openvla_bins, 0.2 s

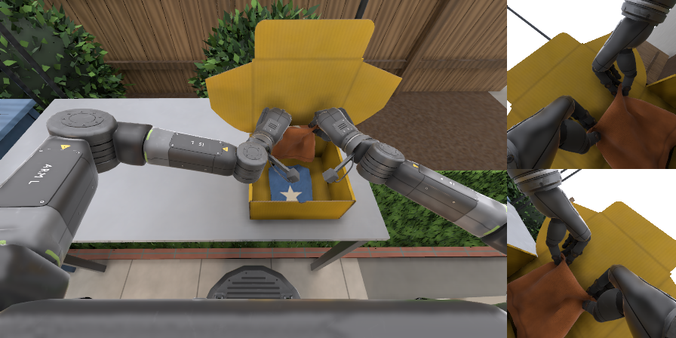R 184 -127 606, -14 -16 98, -47 -86 -21, 2, tips 17 37 125, 21 55 127, 2 52 127, -13 47 122, -28 49 109. L 79 -127 606, 13 -17 98, -47 86 21, 2, tips 17 -36 125, 22 -54 127, 6 -52 128, -13 -47 122, -28 -49 109. Base. Head 0 54. Camera 631, 0 -57 -82

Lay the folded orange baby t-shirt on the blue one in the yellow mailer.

128 131 133 139 128 128 0 128 128 128 128 128 128 128 128 128 128 128 128 128 128 128 128 131 133 139 129 127 0 128 128 128 128 128 128 128 128 128 128 128 128 128 128 128 128 128 128 128 128
